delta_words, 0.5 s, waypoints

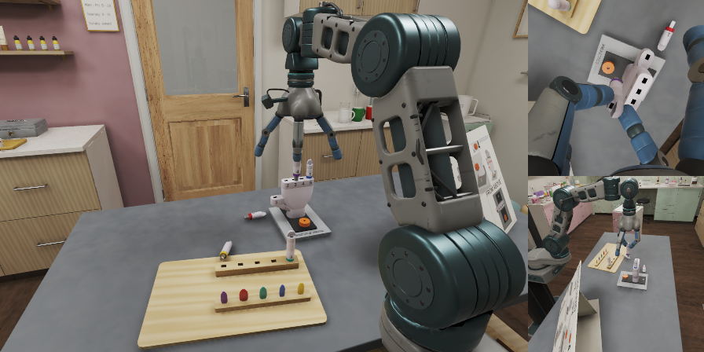R 83 229 651, 0 100 -1, 13 1 99, 13, tips 0 -16 157, 97 0 155, 0 15 157, -98 0 155. Base. Camera 1322, 0 41 91, 100 0 0

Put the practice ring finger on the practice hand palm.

R right 23 down 12 away 58 ccw 2 close 13t500508496i500500500m500486492r498500500 B500500500
